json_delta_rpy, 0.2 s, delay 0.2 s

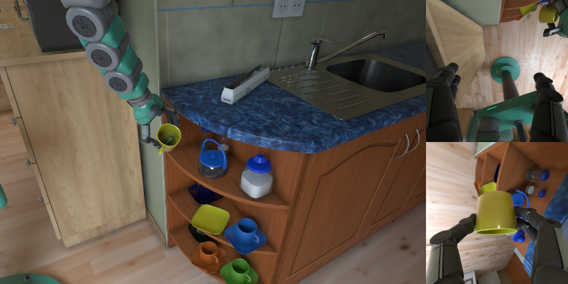R 563 -356 437, 43 -13 -90, 90 2 43, 59, tips 0 -40 145, 12 35 146, -12 38 146. L 528 -78 719, 0 0 -100, -47 -88 0, 126, tips 0 75 145, 12 -74 147, -12 -74 147. Camera 1 -908 928, 69 47 -55, 58 -81 5

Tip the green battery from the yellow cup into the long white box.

{"right": {"position": {"x": 3.5, "y": 2.2, "z": 47.6}, "rotation": {"roll": 5.3, "pitch": -0.8, "yaw": -1.0}, "grip": 0.35}}
